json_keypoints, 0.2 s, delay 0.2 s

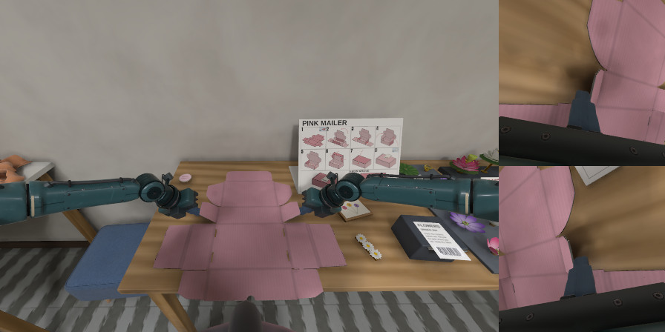R 542 -192 43, 33 39 -86, -1 -91 -42, 0. L 543 170 43, 32 -40 -86, 0 -91 42, 0. Base. Camera 116 -1 558, 80 -1 -60, -2 -100 0
{"right": {"points": [501.9, -239.0, 146.3, 542.0, -183.0, 47.5, 541.7, -201.2, 39.1]}, "left": {"points": [505.4, 218.5, 146.5, 543.4, 161.4, 47.5, 543.4, 179.5, 39.1]}, "base": [0.0, 0.0, 0.000]}

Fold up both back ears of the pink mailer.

{"right": {"points": [502.5, -238.3, 145.8, 542.3, -180.0, 48.1, 542.2, -198.4, 39.3]}, "left": {"points": [506.1, 218.7, 146.4, 543.9, 159.8, 48.5, 543.9, 178.0, 39.6]}, "base": [0.1, 0.0, 0.000]}
